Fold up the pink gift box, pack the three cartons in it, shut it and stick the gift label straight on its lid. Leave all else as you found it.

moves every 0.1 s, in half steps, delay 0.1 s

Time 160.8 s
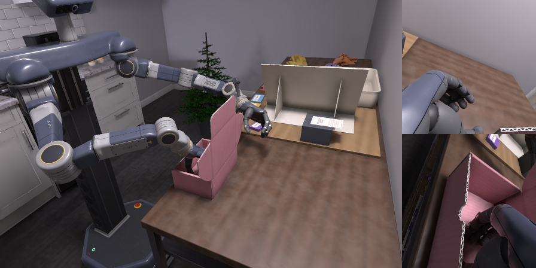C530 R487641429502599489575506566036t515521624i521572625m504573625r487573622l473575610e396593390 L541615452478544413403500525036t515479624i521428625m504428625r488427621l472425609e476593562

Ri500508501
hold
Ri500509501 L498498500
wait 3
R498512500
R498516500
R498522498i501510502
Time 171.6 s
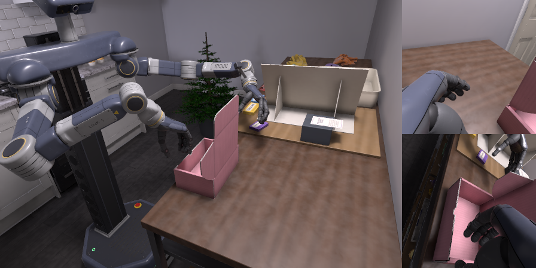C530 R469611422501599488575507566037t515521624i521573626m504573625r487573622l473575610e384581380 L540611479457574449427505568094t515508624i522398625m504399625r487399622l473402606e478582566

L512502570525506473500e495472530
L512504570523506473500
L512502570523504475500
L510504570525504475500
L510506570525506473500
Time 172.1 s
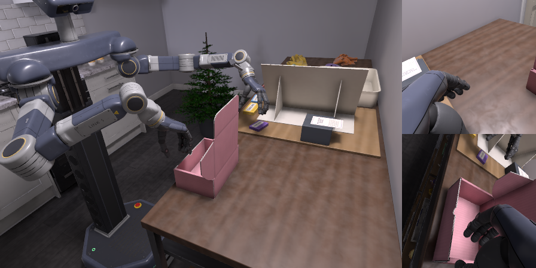C530 R469611422501599488575507566037t515521624i521573626m504573625r487573622l473575610e384581380 L545613499476592470431506572094t515508624i521398625m504398625r487398621l472400605e475576576

L508506570523506473500e483482535
L508506570523504473500
L508508570523504473500
L506510568525504475500
L506510568525504475500
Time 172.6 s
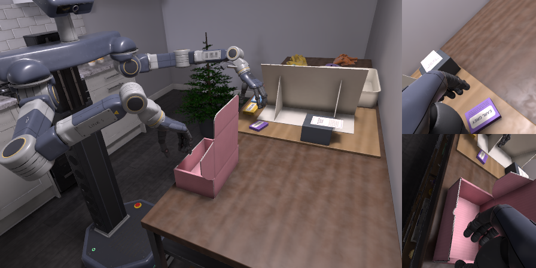C530 R469611422501599488575507566037t515521624i521573626m504573625r487573622l473575610e384581380 L549615520500600493436505576094t515508624i521398625m504398625r487398621l472400605e468573586

L506510570523506473500e475488533
L506510570523506473500e469492535
L506510570525504473500e471496531
L506512570525504473500
L506512570523504473500
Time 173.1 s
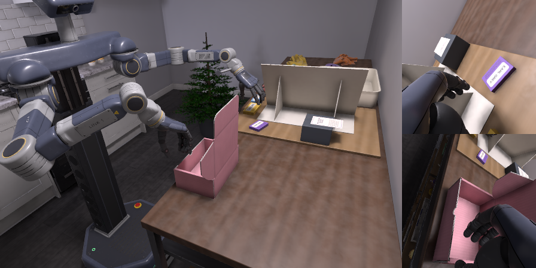C530 R469611422501599488575507566037t515521624i521573626m504573625r487573622l473575610e384582380 L552619540526595516440503580094t515508624i521398625m504398625r487398621l472400605e460572596

L504512568523504475500
L504512564523504475500e471504523
L503508540514504486500e482502513
L498502512504502496500
hold
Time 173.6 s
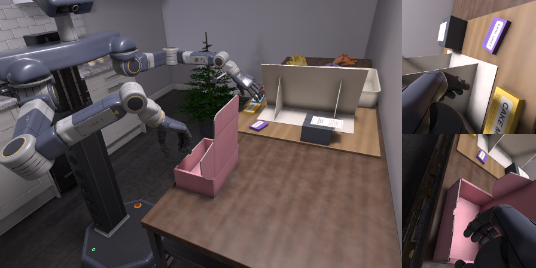C530 R469611422501599488575507566037t515521624i521573626m504573625r487573622l473575610e384581380 L554621554541587528443500582094t515508624i521398625m504398625r487398621l472400605e453573601

hold
hold
hold
L498496500
hold
L498496500
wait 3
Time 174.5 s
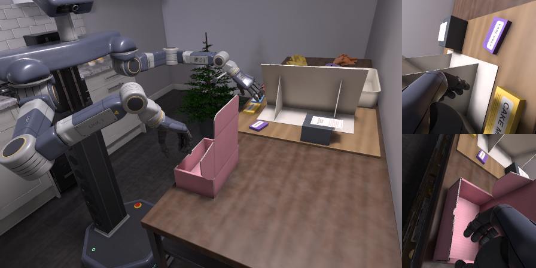C530 R469611422501599488575507566037t515521624i521573626m504573625r487573622l473575610e384581380 L554621554541587528443500582094t515508624i521398625m504398625r487398621l472400605e453573601

L502528506t500495500i500505500m500505500r500505500l500502501
L508558514
L511566516500502500500i500504500
L510560514t500492501i499503500m500502500e504532490
L506546510t500499500i499500500m500501500
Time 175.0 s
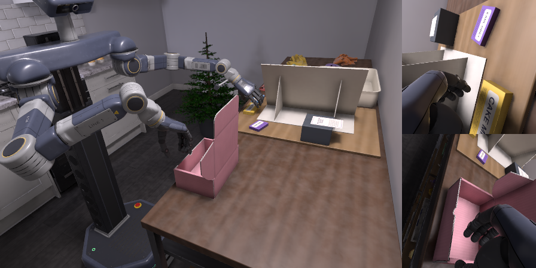C530 R470611422501599488575507566037t515521624i521573626m504573625r487573622l473575610e384581380 L557634557541587528444500583082t515501625i521404626m504403625r488403621l473403606e453581599

L504530506t500501500
L500514502i500499500
hold
hold
Lt500493500i500507500m500508500r500509500l500507503
Lt500489500i500511500m500512500r500513500l500511503
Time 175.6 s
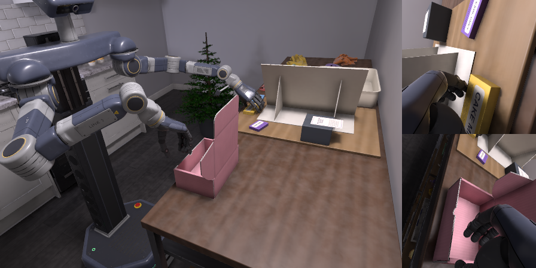C530 R469611422501599488575507566037t515521624i521573626m504573625r487573622l473575610e384581380 L558639558541587528444500583080t515501625i521406626m504406625r488406621l473405607e454584598

Lt500490500i500510500m500512500r500512500l500511502
Lt500491500i500510500m500512500r500512500l500512500
Lt500503500i500498500m500512500r500511500l500510500
Lt500498500i501500500m500499500r500501500l500499500
Lt500491500i500502500
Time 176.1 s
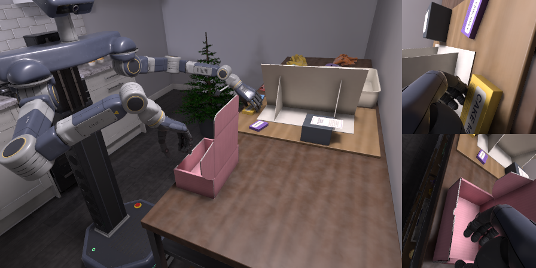C530 R469611422501599488575507566037t515521624i521573626m504573625r487573622l473575610e384581380 L558639558541587528444500583062t515495625i521413626m504422626r488423621l473421609e454584598

Lt501483499i500507500m500496499
Lt501488499m500501499r500498500
Lt501488498i500511499m500506499r500503500l500504500
Lt500488499i500512499m500507500r500504500l500505500
Lr500504500
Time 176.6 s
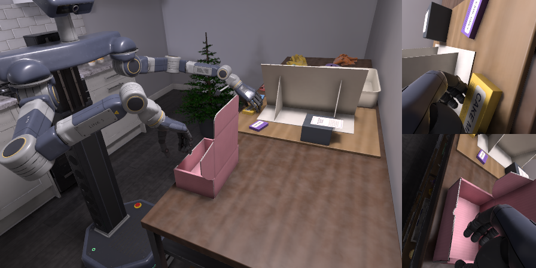C530 R469611422501599488575507566037t515521624i521573626m504573625r487573622l473575610e384581380 L558639558541587528444500583056t515489624i521416625m504420625r488422621l473420609e454584598

Lt501486499l499502500
Lt501485498
hold
hold
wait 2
L494470496
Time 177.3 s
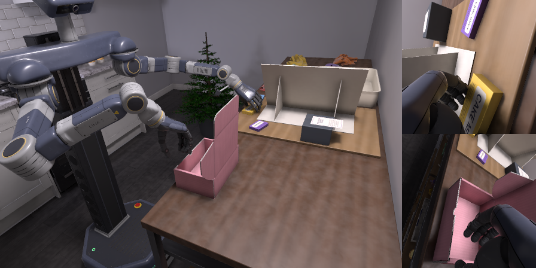C530 R469611422501599488575507566037t515521624i521573626m504573625r487573622l473575610e384581380 L558639558541587528444500583056t515489624i521416625m504420626r488424621l472422609e454584598

L488440492
L480416489e496452514
L474410485e494448514
L482440489e498468506
Le502488500
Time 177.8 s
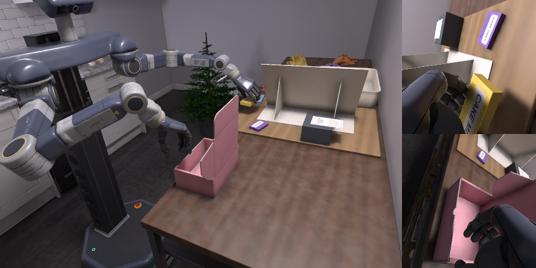C530 R469611422501599488575507566037t515521624i521573626m504573625r487573622l473575610e384581380 L554621555542587528444500583056t515489624i521416625m504420626r488424621l472422609e452573602

hold
R498500500
hold
hold
R501502460512510496500e476514495 L465488469500504500500
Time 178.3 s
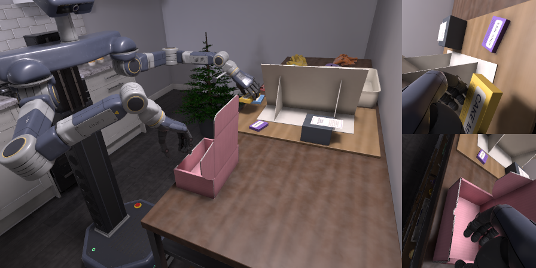C530 R469611422501599488575507566037t515521624i521573626m504573625r487573622l473575610e383581380 L554621555541587528444500583056t515489624i521416625m504420626r488424621l472422609e452573602

R507508420522520491500e458530493 L434480438500506500500
R507510402526524489500e458538497 L422478426502506500500
R507510402526524489500e466536501 L422480426502506500500
R507510406524524489500e472534505 L426482426500508502500
R509508412524524489500e482528507 L430484426500506502500
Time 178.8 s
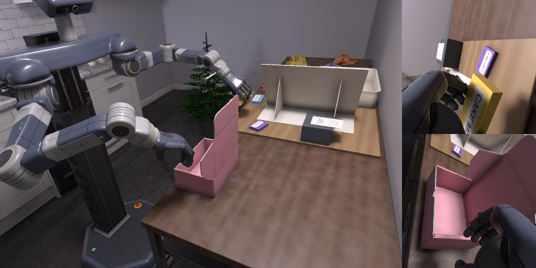C530 R472613401508599508586489550037t515521624i521573626m504573625r487573622l473575610e373590380 L537616538543586526449499586056t515489624i521416625m504420626r488424621l472422609e449568604

R510506430524524495500e494514504 L432486424500506502500
R510502448526524501500 L431488422500508502500t502485499m500505499
R513498464526522505500 L433490420500506502500
R513496474526522509500 L433490418500506500500
R513496478526522511500 L435492418500508500500e547496460
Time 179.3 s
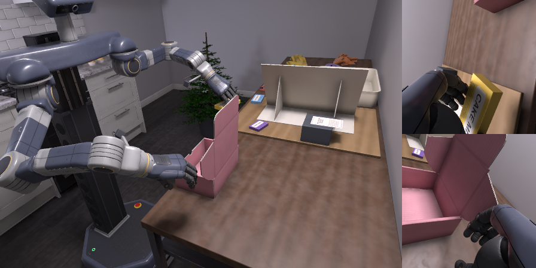C530 R476614386513595530594479526037t515521624i521573626m504573625r487573622l473575610e374592381 L518613516543587524454498589056t515489624i521416625m504420625r488424621l472422609e456566599

R511496478526522511500 L437494418500508502500e553494452
R509496478526522509500 L439496416500506502500e558494442
R509498478526522509500 L441496414500506502500e562498428
R509500478526522509500 L443498412500506502500e561500418
R511500478524522509500 L445500412500506500500e559500410
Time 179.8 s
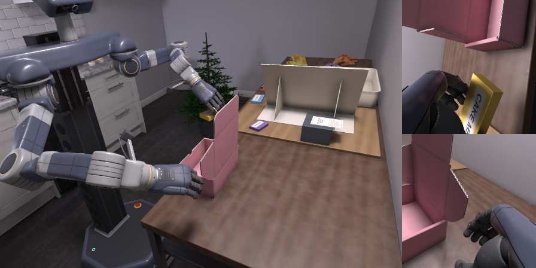C530 R480613380512585551599486501037t515521624i521573626m504573625r487573622l473575610e378591382 L502612493544587521460498592056t516489624i521416625m504420625r488424621l472422609e472565582

R517500481524522505500 L447502412500508500500e551500404
R522500485524524501500 L449502410500508502500e545500401
R524502489526526499500 L451504410500506502500e537500393
R526502491526526499500 L455506407500506500500e529502393
R524504489524526499500 L465510407500508500500e519508395
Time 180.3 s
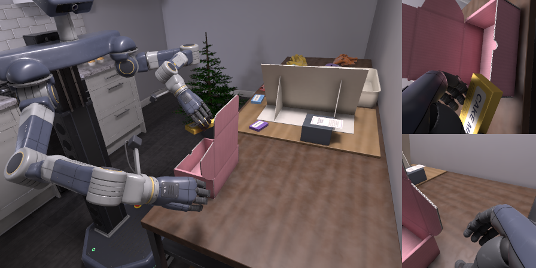C530 R486614376523571567597492475037t515521624i521573626m504573625r487573622l473575610e381593383 L489613467544588519466497594056t516489624i521416625m504420625r488424621l472422609e483565554

R524502489524526499500 L477514407500508500500e509510402
R524504491524526499500 L491516406498506500500e501510406
R524504493522524499500 L505518408498506500500
R514500498514516500500 L530516423
L548518440
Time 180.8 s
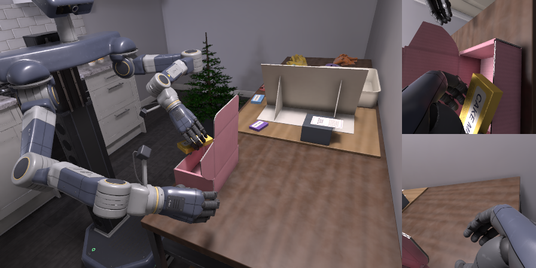C530 R494614373539555574588500453037t515521624i521573626m504573625r487573622l473575610e382597385 L486618441545588517471496596056t516489624i521416625m504420625r488424621l472422609e484568530

L545536463e495518476
L533558481
L518574495
L504580502
L500562504
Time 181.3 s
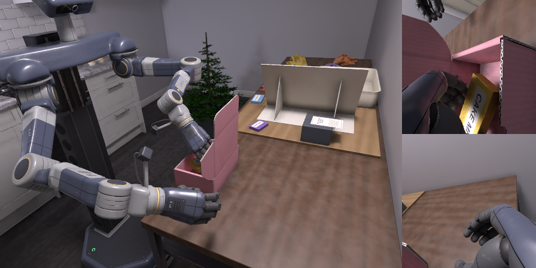C530 R494614373540555574588500452037t515521624i521573626m504573625r487573622l473575610e382597385 L495633433545588517471497596056t516489624i521416625m504420625r488424621l472422609e482577526

L500538504t500485499e496520496
L500516504e498506496
hold
hold
hold
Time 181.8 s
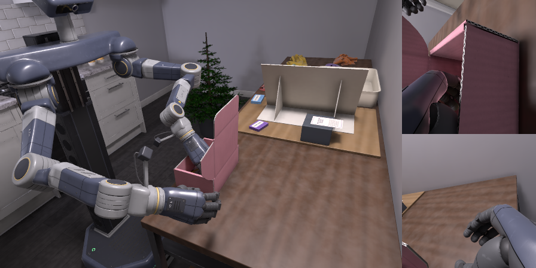C530 R494614373540555574588500452037t515521624i521573626m504573625r487573622l473575610e382597385 L495641433545588516471497596056t515489624i521416625m504420625r488424621l472422609e482579526

hold
hold
R500496504 L500500506
R500496506
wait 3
Lt500492500i499505500m500502500
Lt500499500i501500500m500501500
Lt500501500i500498500m500498500r500498500l500498500
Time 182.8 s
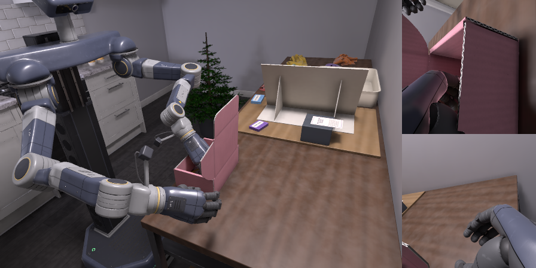C530 R494614373540555574588500452037t515521624i521573626m504573625r487573622l473575610e382597385 L495641433545588516471497596057t515490625i521416625m504420626r488424621l472422609e482580526

Lt500502500i500497500m500497500r500497500l500497500
Lt500503500i500496500m500496500r500495500l500495500
Lt500507500i500493500m500490500r500488500l500490500
Lt500507500i500495500m500490500r500487500l500487498
hold
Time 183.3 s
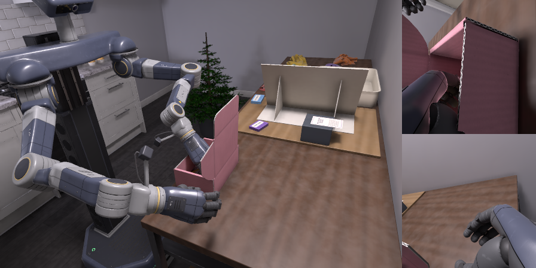C530 R494614374540555574588500452037t515521624i521573626m504573625r487573622l473575610e382597385 L495641433545588516471497596073t515497625i521408625m504410626r487411622l472409609e482580526

Lm500498500r500496500
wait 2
Lt500499500
L500486502
L500464502
L498444502
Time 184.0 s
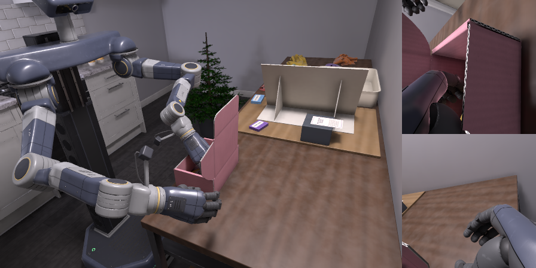C530 R494614373540555574588500452037t515521624i521573626m504573625r487573622l473575610e382597385 L496637433545588516471497596076t515499625i521408625m504408626r487408622l473408608e482578526

L498434502e506460502
L490430508
L475432517
L459444533
L444464552e505480528
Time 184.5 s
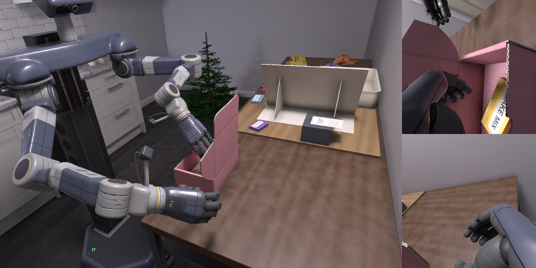C530 R494614373540555574588500452037t515521624i521573626m504573625r487573622l473575610e382597385 L490620437545588516471497596075t515498625i521408625m504408626r487408622l473408608e483569529

L452478574500496502500e505486546
L481484593500490502500e506490572
L505486604498486502500e501494588
L513488606498484504500e495496594
L517490606498484504500e487498600
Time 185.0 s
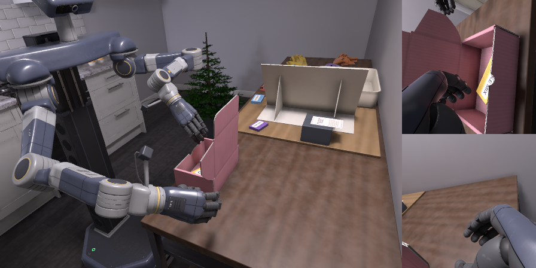C530 R494614374540555574588500452037t515521624i521573626m504573625r487573622l473575610e382597385 L486615461542589518463498593075t515498625i521408625m504408626r487408622l473408608e484566550

L519490603498484502500e479500603
L525490601498486502500e469502603
L529494601498486504500e459500605
L535494601498484504500e451500602
L537494599498484502500e443502596
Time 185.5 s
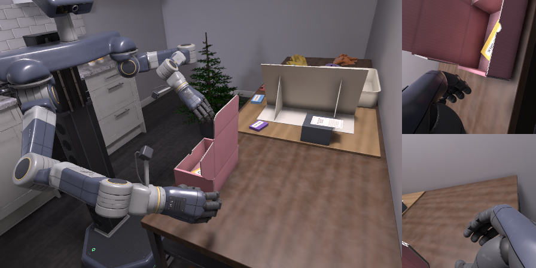C530 R494614374540555574588500452037t515521624i521573626m504573625r487573622l473575610e382597385 L493613489537591521450500587075t515498625i521408625m504408626r487408622l473408608e474566579

L539496595498486502500e437506588
L543498593498486502500e434506576
L547500593496484502500e432504568
L551500592496484502500
L555498590498486502500
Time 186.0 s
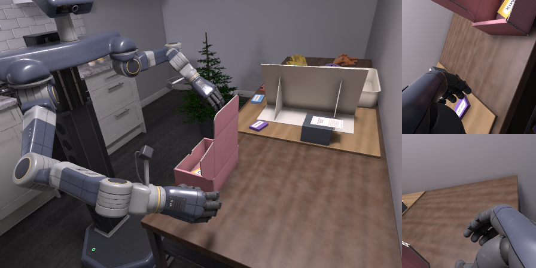C530 R494614374540555573588500452037t515521624i521573626m504573625r487573622l473575610e382597385 L507613518531592524437501578075t515498625i521408625m504408626r487408622l473408608e454568600

L557500588498486502500
L557504586498486502500e461506523
L559504584498486502500e469500519
L561504584498484502500e480500511
L565504582496484502500e490506504
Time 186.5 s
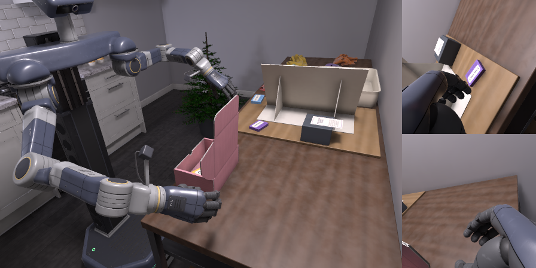C530 R494614374540555573588500452037t515521624i521573626m504573625r487573622l473575610e382597385 L522614539525593525428501569075t515498625i521408625m504408626r487408622l473408608e444569607

L567504578496486502500e496508502
L567506578498486502500e508506496
L567508578498486502500e512508494
L568508576498486500500e522510487
L570506574498484500500e529506483
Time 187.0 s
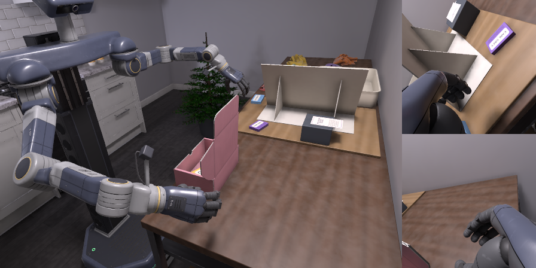C530 R494614374540555573588500452037t515521624i521573626m504573625r487573622l473575610e382596385 L541616561519595526419501559075t515498625i521408625m504408626r487408622l473408608e445571606

L572506572498484502500e537508477
L574508572498486502500e543510471
L574510570498486500500e545508467
L574508568498486500500e553504458
L574508566498486500500e560498448
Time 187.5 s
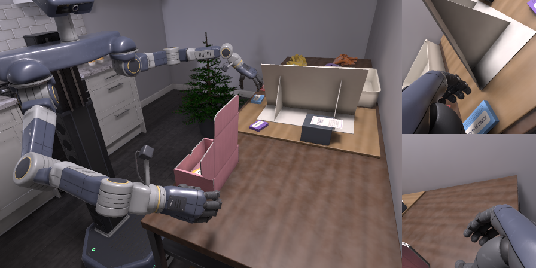C530 R494614374540555573588500452037t515521624i521573626m504573625r487573622l473575610e382597385 L564620583513596525411500546075t515498625i521408625m504408626r487408622l473408608e457573598

L558506552498488500500e554502448
L527502525e527500471
Le508500492
hold
L496494498
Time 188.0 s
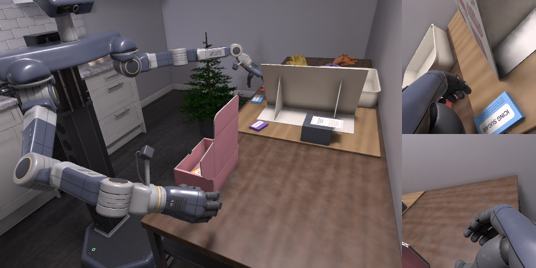C530 R494614374540555573588500452037t515521624i521573626m504573625r487573622l473575610e382597385 L570620588512596525409500542075t515498625i521408625m504408626r487408622l473408608e464573591

hold
hold
L496498496
hold
L496498498
hold
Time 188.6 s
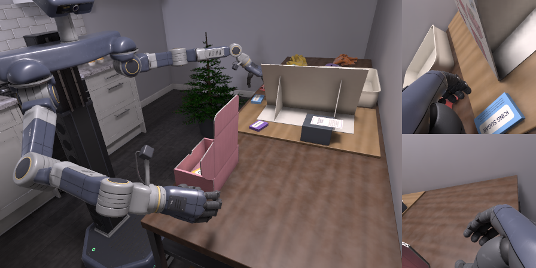C530 R494614374540555573588500452037t515521624i521573626m504573625r487573622l473575610e382597385 L570620588512596525409500542075t515498625i521408625m504408626r487408622l473408608e464573592

hold
L500528502500498500500r500503500l499500500
L504558506500496500500t500491500i499505500m500502499
L506570506500496500500t500498500i500503500m500503500r500502500
L506562506t500491500i500505500m500503500l500499500
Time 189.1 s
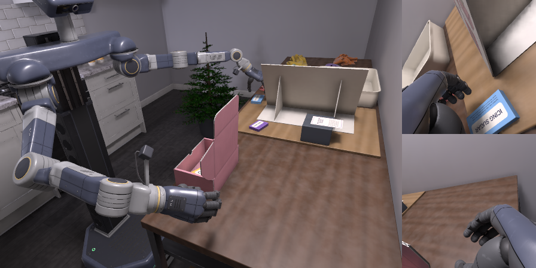C530 R494614374540555573588500452037t515521624i521573626m504573625r487573622l473575610e382597385 L571631589511596525409500540068t515494625i521411625m504410625r487410622l472410609e465578589

L502546504t500502500i500499500m500501500
L498530504i500499500
L496514502
hold
hold
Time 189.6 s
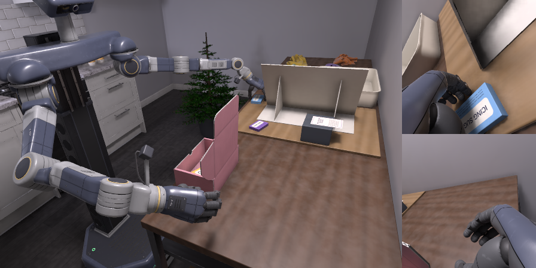C530 R494614374540555573588500452037t515521624i521573626m504573625r487573622l473575610e382597385 L572639589511596525408500540069t515495625i521411625m504411625r487410622l472409609e466582587

L498498500500498500500
hold
hold
Lt500498500i500504500m500504500r500504500l500505501
Lt500490500i500512500m500512500r500512500l500513501
Lt500490500i500512500m500512500r500512500l500512500
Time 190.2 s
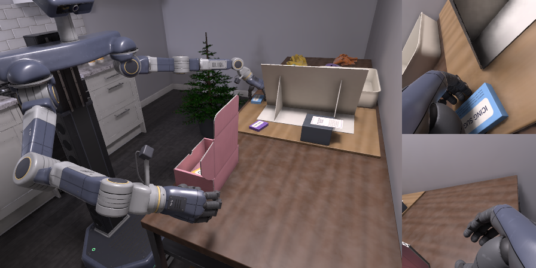C530 R494614374540555573588500452037t515521624i521573626m504573625r487573622l473575610e382597385 L572639590511596525408500539061t515492625i521416625m504416625r487415622l473416610e466582587

Lt500490500i500512500m500512500r500512500l500510499
Lt500501500i500501500m500499500r500505500l500502500
Lt501495499i500501499m500500499
Lt501488499i500503499m500500499l500499500
Lt501485498i500506499m500503499
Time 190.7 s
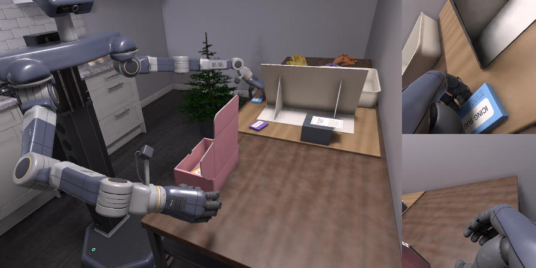C530 R494614374540555573588500452037t515521624i521573626m504573625r487573622l473575610e382597385 L572639590511596525408500539052t516488624i521421625m504420625r487425622l473423609e466582587

Lt500487499
Lt500485498i500510499m500507499r500504500l500503500
L496498498t499486498
hold
Lt499485498m500505499r500502500
hold
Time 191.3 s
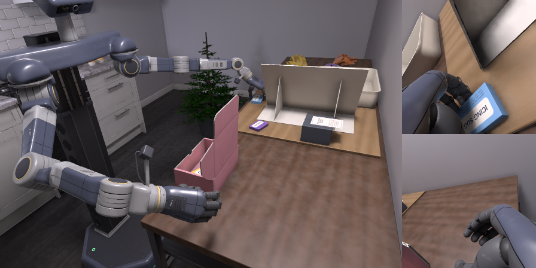C530 R494614374540555573588500452037t515521624i521573626m504573625r487573622l473575610e382597385 L572639589511596525408500539051t515488624i521422625m504422625r487426622l473426609e466582587

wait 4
L496498500
hold
hold
L496472498
L494440494e498466512
L492412490i499508499r501503499e497452516
L490406486e498452512
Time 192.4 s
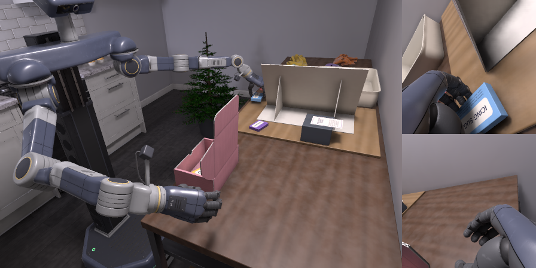C530 R494614374540555573588500452037t515521624i521573626m504573625r487573622l473575610e382597385 L571631589511596525408500539051t515488624i521422625m504422625r487426622l473426609e465576590

L494438490
L496480496
hold
L498498500
hold
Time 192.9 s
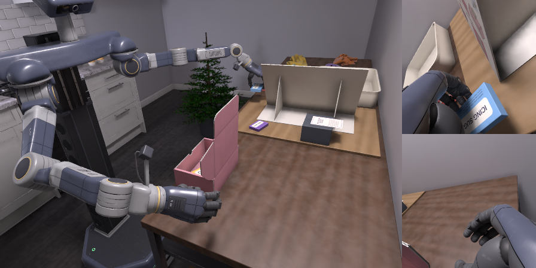C530 R494614374540555573588500452037t515521624i521573626m504573625r487573622l473575610e382597385 L571621587511596525408500539051t515488624i521422625m504422625r488426622l473426609e464572591

hold
hold
L498494500
hold
hold
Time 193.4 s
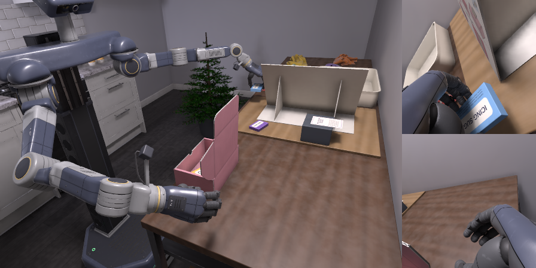C530 R494614374540555573588500452037t515521624i521573626m504573625r487573622l473575610e382597385 L571620587511596525408500539051t515488624i521422625m504422625r488426622l473426609e464572591

hold
L461490473500504500500
L426484446500508500500
L410484437500510500500e442492552
L410484435500510502500e451486540
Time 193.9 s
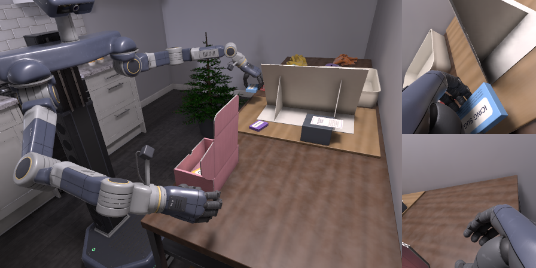C530 R494614374540555573588500452037t515521624i521573626m504573625r487573622l473575610e382597385 L558618578513596525410500544051t515488624i521422625m504422625r488426622l473426609e455572600

L414486433500508502500e461486529
L420488431500508502500e465492523
L422488428500510502500e473492517
L420488429500510502500e478490513
L422488426500508502500e486486508
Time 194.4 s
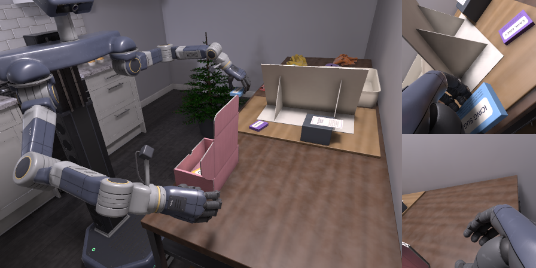C530 R494614374540555574588500452037t515521624i521573626m504573625r487573622l473575610e382596385 L537615559514596524414499552051t515488624i521422625m504422625r488426622l473426609e444569607

L426490424500508502500e494486504
L429490420498510502500e504488498
L429492420498510502500e512490494
L431492418500510502500e522492489
L435494416500508502500e535490479
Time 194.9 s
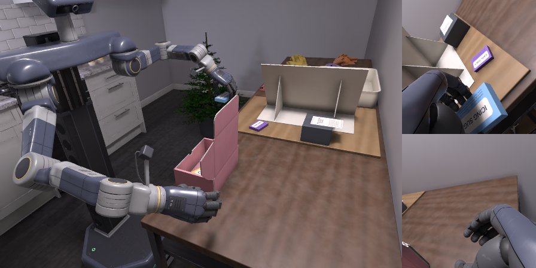C530 R494614374540555573588500452037t515521624i521573626m504573625r487573622l473575610e382597385 L517613537515596523419499559051t515488624i521422625m504422625r488426622l473426609e445566606

L439494416500508502500e541488477
L439496414500510502500e549492468
L443496412500510500500e559492456
L445498410500510500500e564490448
L447500408500510502500e570490434
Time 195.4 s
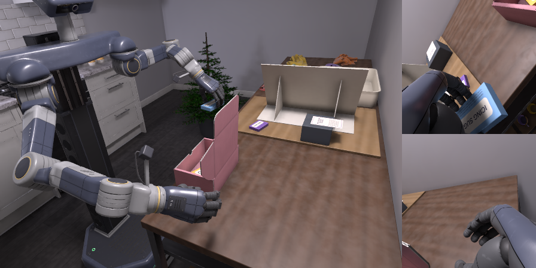C530 R494614374540555573588500452037t515521624i521573626m504573625r487573622l473575610e382596385 L500612510516596522425498566051t515488624i521422625m504422625r488426622l473426609e459563597

L449500408500508502500e572492422
L455500407500508502500e567490416
L457502405500510502500
L459502403500510500500
L461502403500510500500e549498394
